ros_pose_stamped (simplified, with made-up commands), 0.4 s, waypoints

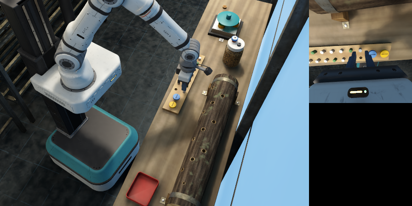R 506 211 69, 0 0 -100, 19 -98 0, 26. Base. Camera 839 -567 1161, -30 47 -83, 84 54 0
pose: {position: {x: 0.5057, y: 0.2107, z: 0.0691}, orientation: {x: -0.995, y: -0.097, z: 0.000, w: 0.001}}
gripper: {position: 0.0264}
base: {forward: 0.0000, left: 0.0000, turn_left: 0.000}

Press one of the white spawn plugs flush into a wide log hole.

pose: {position: {x: 0.5049, y: 0.2116, z: 0.0331}, orientation: {x: -0.995, y: -0.096, z: 0.001, w: 0.001}}
base: {forward: 0.0002, left: 0.0000, turn_left: 0.000}
